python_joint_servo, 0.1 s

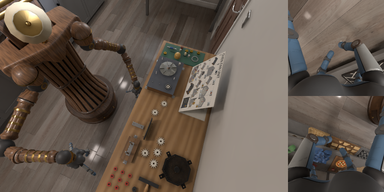R joints 70 86 -84 107 88 -96 -48, 631 -435 738, 0 0 -100, 10 99 0, 44, tips 0 -32 179, 146 0 157, 0 32 179, -146 0 157. L joints 90 47 -129 89 -140 62 144, 430 405 169, -1 0 -100, -44 90 0, 28, tips 0 24 179, 146 0 158, 0 -24 179, -146 0 158. Torso joints 25. Base. Camera 1023 -162 1938, -27 31 -91, 78 62 -2
right.servo_j([1.219, 1.504, -1.472, 1.860, 1.531, -1.680, -0.835])
right.gripper.move(0.044)
right.move_thumb(0.000, -0.032, 0.179)
right.move_index(0.146, 0.000, 0.157)
right.move_middle(0.000, 0.032, 0.179)
right.move_ring(-0.146, 0.000, 0.157)
left.servo_j([1.574, 0.812, -2.255, 1.551, -2.444, 1.082, 2.521])
left.gripper.move(0.028)
left.move_thumb(0.000, 0.024, 0.179)
left.move_index(0.146, 0.000, 0.158)
left.move_middle(0.000, -0.024, 0.179)
left.move_ring(-0.146, 0.000, 0.158)
torso.move(0.025)
base.move(0.000, 0.000, 0.000)

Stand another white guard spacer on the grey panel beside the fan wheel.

right.move_thumb(0.000, -0.031, 0.179)
right.move_middle(0.000, 0.031, 0.179)
left.servo_j([1.550, 0.747, -2.238, 1.432, -2.472, 1.020, 2.533])
left.move_ring(-0.145, 0.000, 0.158)
